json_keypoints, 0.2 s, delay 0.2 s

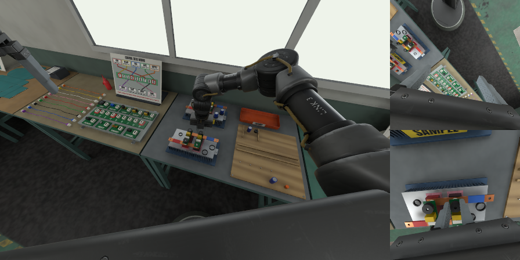R 560 -105 944, 0 0 -100, -30 -95 0, 23. L 401 320 1361, 0 0 -100, -22 98 0, 110. Base. Camera 125 -10 1532, 61 -8 -79, -14 -99 0
{"right": {"points": [559.9, -104.4, 1064.5, 566.4, -84.2, 944.4, 553.5, -124.9, 944.5]}, "left": {"points": [400.8, 319.9, 1481.5, 386.4, 383.8, 1361.7, 414.9, 257.0, 1361.2]}, "base": [0.0, 0.0, 0.000]}

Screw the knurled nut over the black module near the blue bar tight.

{"right": {"points": [557.9, -106.9, 1064.2, 574.5, -98.9, 944.2, 541.3, -115.3, 944.3]}, "left": {"points": [400.0, 320.0, 1481.6, 385.7, 383.9, 1361.9, 414.2, 257.0, 1361.4]}}
